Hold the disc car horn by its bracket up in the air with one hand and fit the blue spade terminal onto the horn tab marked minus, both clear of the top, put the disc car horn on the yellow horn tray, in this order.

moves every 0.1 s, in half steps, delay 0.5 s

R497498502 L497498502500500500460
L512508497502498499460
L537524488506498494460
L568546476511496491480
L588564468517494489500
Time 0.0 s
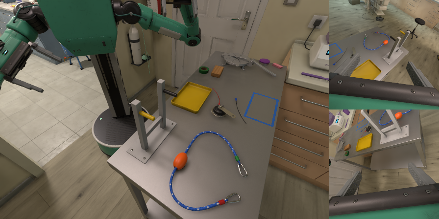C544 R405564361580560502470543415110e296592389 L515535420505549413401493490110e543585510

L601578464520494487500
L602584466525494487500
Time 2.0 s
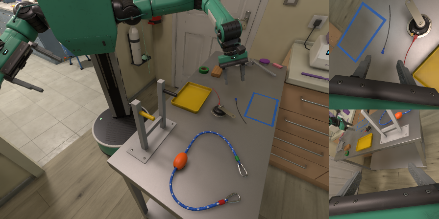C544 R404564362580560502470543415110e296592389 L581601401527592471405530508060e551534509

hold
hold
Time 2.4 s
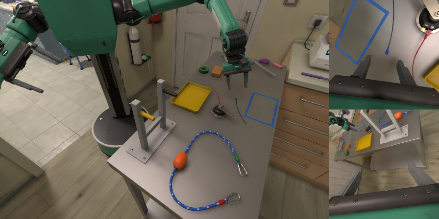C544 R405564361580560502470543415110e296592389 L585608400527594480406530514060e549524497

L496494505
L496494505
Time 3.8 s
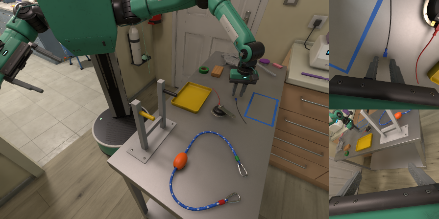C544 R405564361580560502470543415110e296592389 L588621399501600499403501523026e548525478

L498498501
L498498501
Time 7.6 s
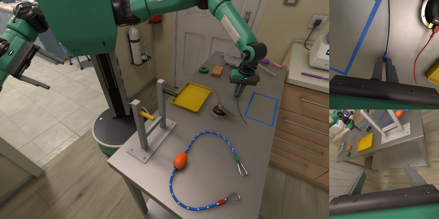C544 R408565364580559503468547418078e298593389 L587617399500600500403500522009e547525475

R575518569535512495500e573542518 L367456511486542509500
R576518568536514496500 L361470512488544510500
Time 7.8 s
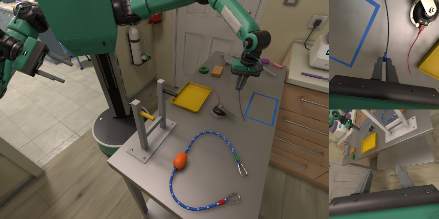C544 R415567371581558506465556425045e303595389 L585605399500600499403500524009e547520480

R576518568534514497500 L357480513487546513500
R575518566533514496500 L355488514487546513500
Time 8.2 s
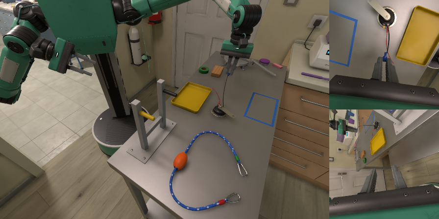C544 R432572385584553512461574445036e316602390 L567587400496600491411501545009e548518495

R569520553524510497500 L354510517491544515500e501500490
R567522543518508498500 L354514517492544517500e499484479
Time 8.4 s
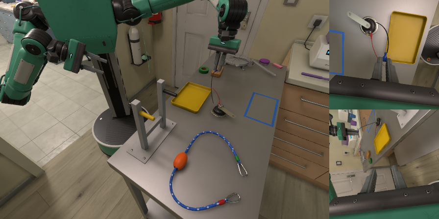C544 R440574392585551515459581458036e324607392 L553584401492599488419501559009e549522501

R564524530 L355518518492544517500e496472467
R559526522504502500500 L360522518494542516500e494468454
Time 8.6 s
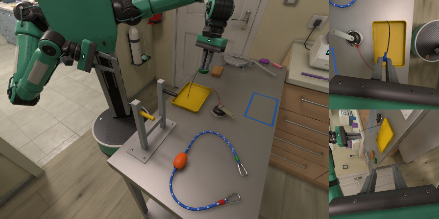C544 R449576398586548516458586470036e331611395 L538583403486598485430501571009e549525504

R547522515 L382520516497532514500
R535516506 L411518514498522511500
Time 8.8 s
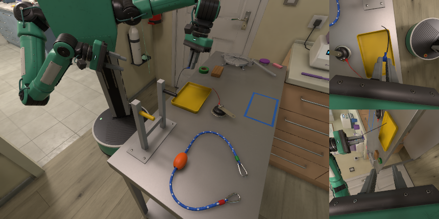C544 R457578405588545518458589482036e339614399 L523583404479596484442501581009e550527505

R519508497 L449510509497512507500
R509502487
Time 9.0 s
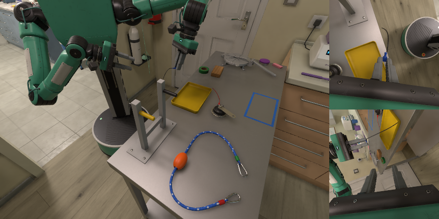C544 R464581409588543518458590490036e345617403 L509585406471595485455500589009e550526503

R502498485
R500496486 L497498502
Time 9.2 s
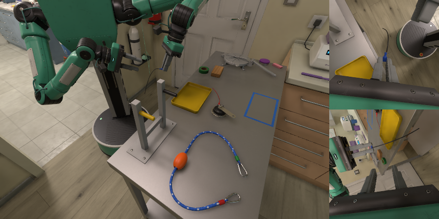C544 R471584412589543519458590491036e350618405 L494587407465593488469501595009e549522499

hold
hold
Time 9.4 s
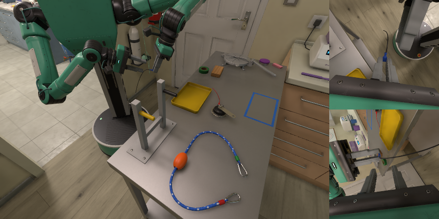C544 R475586412589542519458591492036e353618406 L485589409461591491478500597009e548519495

R497498502
hold
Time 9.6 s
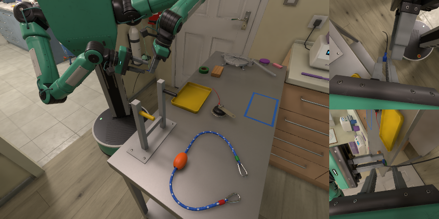C544 R477586411589542519458591492036e353618406 L483590409459591491480501598009e548519494

hold
hold
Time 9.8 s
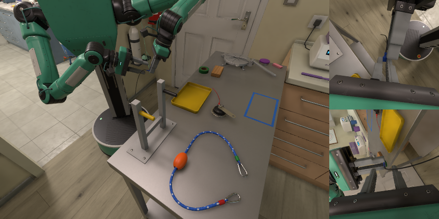C544 R477586409589542518458591492036e353617406 L483590409459591491479500598009e548519494

R497498502 L498498501
R495496503 L498500501
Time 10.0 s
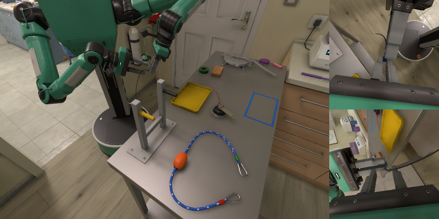C544 R477586409589542518458591492036e353617406 L483590409459591491479500598009e548519494

hold
R497498502
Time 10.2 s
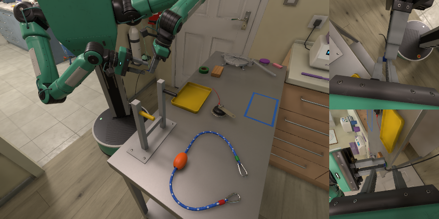C544 R477586409589542518458591492036e353617406 L483590409459591491479500598009e548519494

hold
hold
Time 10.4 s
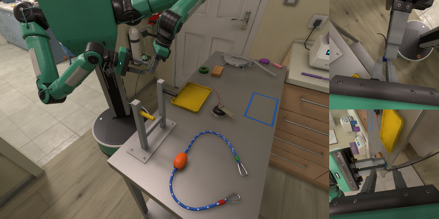C544 R477586409589542518458591492036e353617406 L483590409459591491479500598009e548519494

hold
hold
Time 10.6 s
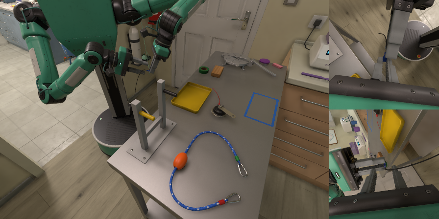C544 R477586409589542518458591492036e353617406 L483590409459591491479500598009e548519494

hold
hold
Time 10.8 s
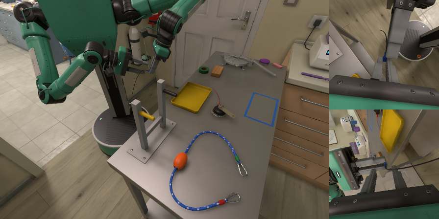C544 R477586409589542518458591492036e353617406 L483590409459591491479500598009e548519494

hold
hold
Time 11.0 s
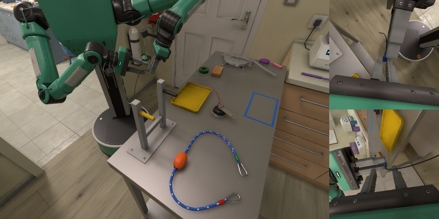C544 R477586409589542518458591492036e353617406 L483590409459591491479500598009e548519494

hold
hold
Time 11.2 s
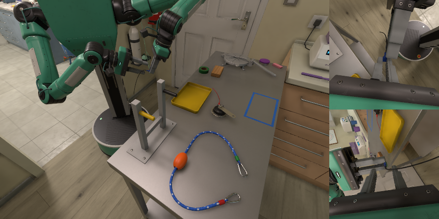C544 R477586409589542518458591492036e353617406 L483590409459591491479500598009e548519494

hold
R504506500499500498484
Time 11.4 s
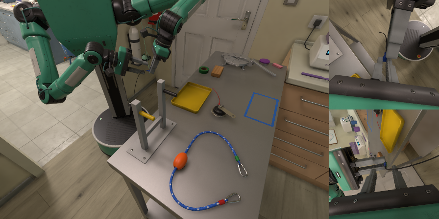C544 R477586409589542518458591492036e353617406 L483590409459591491479500598009e548519494

R511512498499500498480
R512512500500500500500
R509504504
R505500504
hold
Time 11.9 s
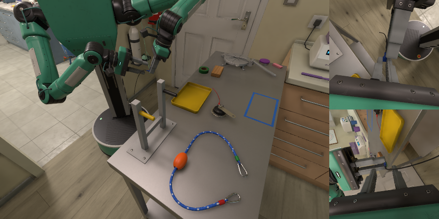C544 R477586409589542518459591492036e353617406 L483590409459591491479500598009e548519494

hold
R496498500500500500484
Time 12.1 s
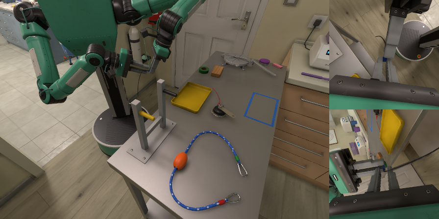C544 R478588409589542518459591491016e353618406 L483590409459591491479500598009e548519494

hold
R498498501
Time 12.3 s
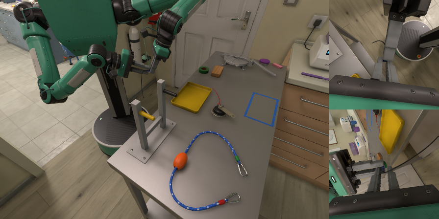C544 R480589409589542518459591492016e354618406 L483590409459591491479500598009e548519494

hold
hold
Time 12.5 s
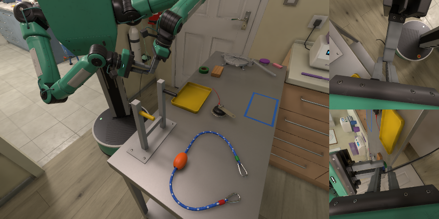C544 R480589409589542518459591492016e355618407 L483590409459591491479500598009e548519494

hold
hold
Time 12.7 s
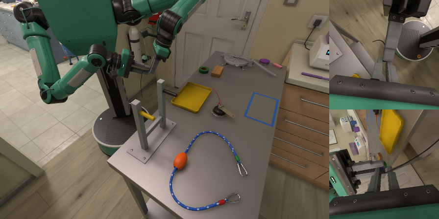C544 R480589409589542518459591492006e354618406 L483590409459591491479500598009e548519494

hold
L497498502500500500515
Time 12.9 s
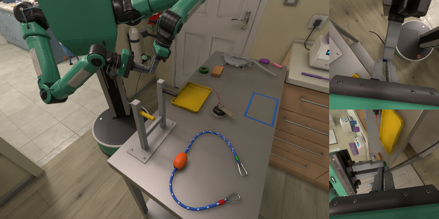C544 R480589409589542518459591492004e354618406 L483590409459591491479500598009e548519494

hold
hold
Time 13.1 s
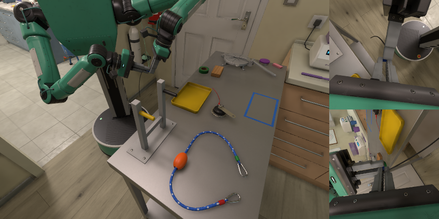C544 R480589409589542518459591492004e355618406 L483590409459591491479500598009e548519494

hold
L498496501500500500512
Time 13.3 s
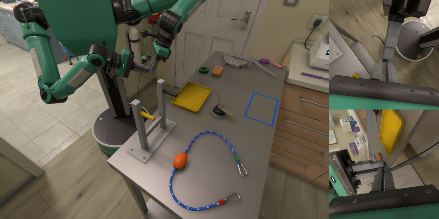C544 R480589409589542518459591492004e355618406 L483590409459591491479500598009e548519494

L511494502
L529488505500502500500
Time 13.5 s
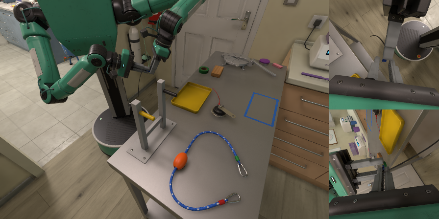C544 R480589409589542518459591492004e355618406 L483590409459591491479500598024e548519494

L559486496501510497500
L585488477502520492500
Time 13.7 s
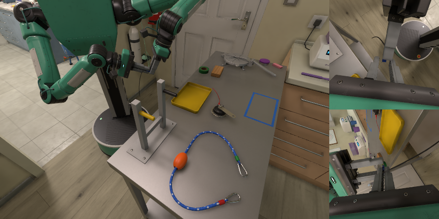C544 R480589409589542518458591492004e355618406 L483590409459591491479500598024e548519494

L605494457501532487500
L613502443501542483500
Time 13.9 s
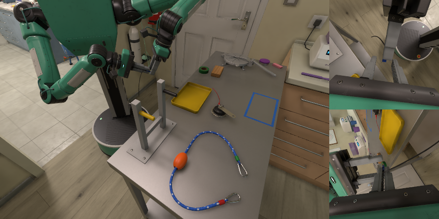C544 R480589409589542518458591492004e355618406 L483590409459591491479500598036e548519494

L618506437499550479500
L617508435496554479500
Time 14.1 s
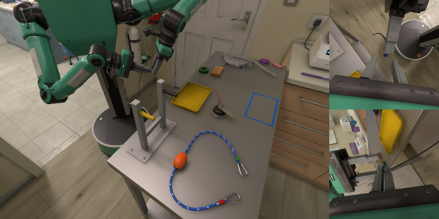C544 R480589409589542518459591492004e355618406 L487589409459591492481500598036e549521496

L618512437493556478500e482492416
L617516435493556478500
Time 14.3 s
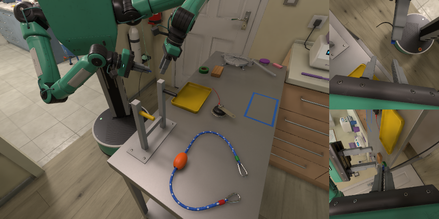C544 R480589409589542518458591492004e355618406 L497588406461592496489500599036e549521496

L617524435492554479500
L618530432489554479500
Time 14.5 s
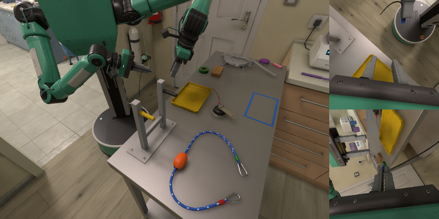C544 R480589409589542518458591492004e355618406 L510588399467594502506500600036e547517490

L612542434485556481500
L607554437485554484500
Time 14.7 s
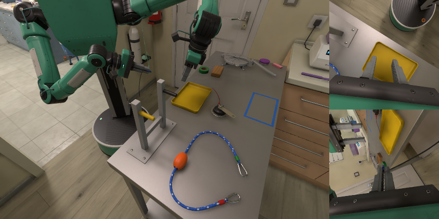C544 R480589409589542518459591492004e355618406 L522589392474596507525500597036e545514481

L588560449486546485500
L564556462490534488500e483530447
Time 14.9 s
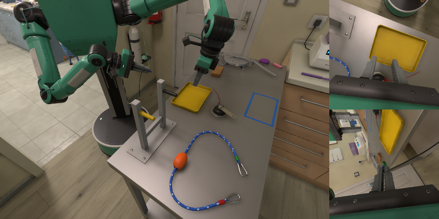C544 R480589409589542518458591492004e355618406 L535591385482598509544500590036e544514474

L535538477492522491500
L514516491
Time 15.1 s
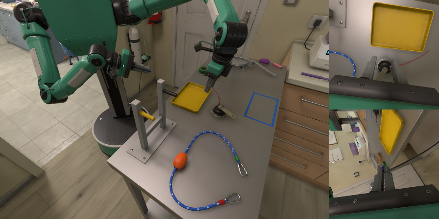C544 R480589409589542518458591492004e355618406 L547595378490599507561500579036e542515466

hold
hold
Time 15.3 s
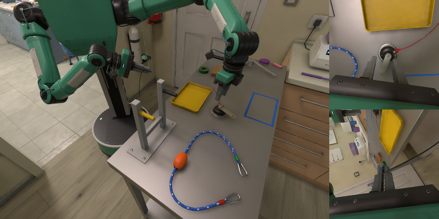C544 R480589409589542518458591492004e355618406 L558601371495600504575501566036e540519459

hold
hold
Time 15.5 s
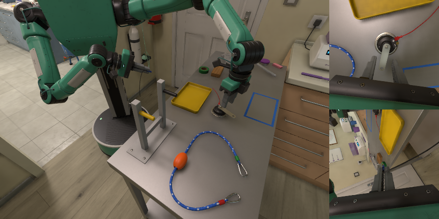C544 R480589409589542518458591492004e355618406 L564607368499600501582500558036e539522454

hold
hold
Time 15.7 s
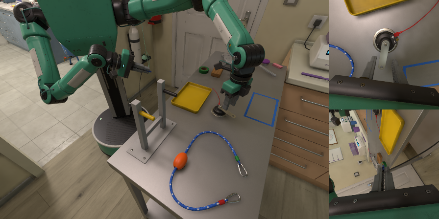C544 R480589409589542518459591492004e355618406 L565608367500600500583500556036e538523452

L497500502
L495516503500498500500e493504485
L494534502e485500472
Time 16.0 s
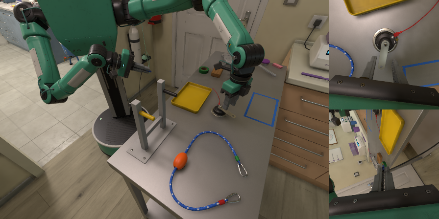C544 R480589409589542518458591492004e355618406 L565608367500600500583500556036e539523453

L494540502e480498465
L497536502e480498465
L498532504e477496465
L498528504500498500500e476498463
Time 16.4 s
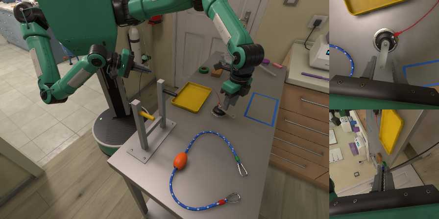C544 R480589409589542518458591492004e355618406 L565608367501600500583500556036e538523453

L498516504e484502475
hold
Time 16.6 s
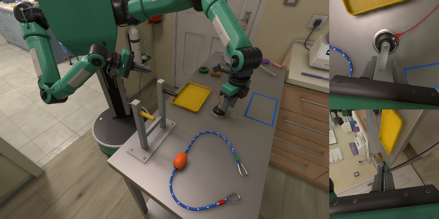C544 R480589409589542518458591492004e355618406 L564612367500600500583500556036e537522450

hold
L497496502500500500464
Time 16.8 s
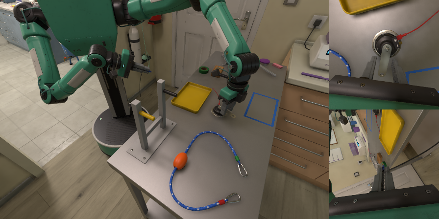C544 R480589409589542518459591492004e355618406 L564616367500600500583500557036e535522448

hold
hold
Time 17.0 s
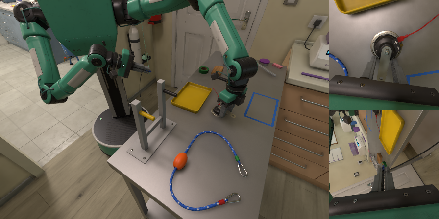C544 R480589409589542518458591492004e355618407 L564620367500600500582500557036e533521444

hold
hold
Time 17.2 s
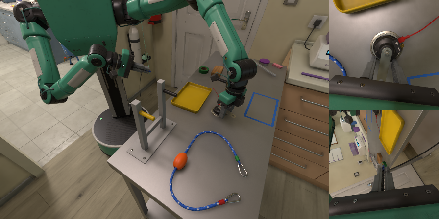C544 R480589409589542518459591492004e355618407 L564621367500600500582500557036e532520443

hold
hold
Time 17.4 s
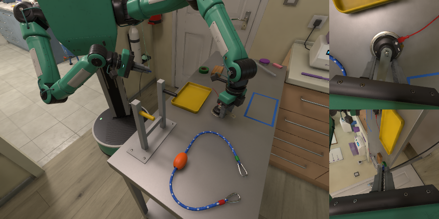C544 R480589409589542518458591492004e355618407 L564621367500600500582500557032e532520443

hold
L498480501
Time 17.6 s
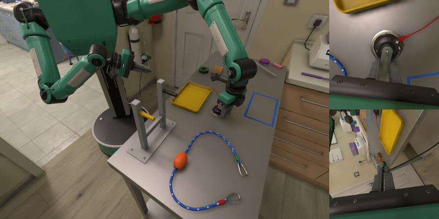C544 R480589409589542518458591492004e355618407 L564621367500600500582500557019e532520443

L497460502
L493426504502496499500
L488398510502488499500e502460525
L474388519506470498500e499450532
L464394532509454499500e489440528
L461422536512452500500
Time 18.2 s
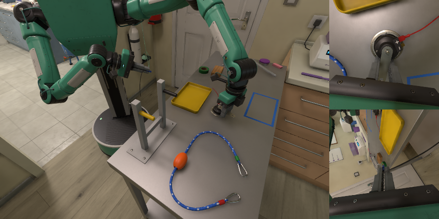C544 R480589409589542518458591492004e355618407 L564620367500600500582500557019e532520444

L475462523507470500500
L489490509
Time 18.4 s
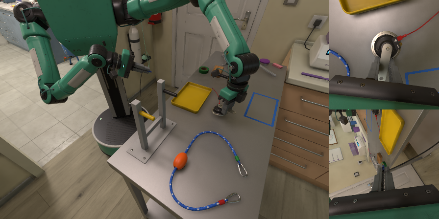C544 R480589409589542518458591492004e355618407 L564613367501600501581499558021e532516445

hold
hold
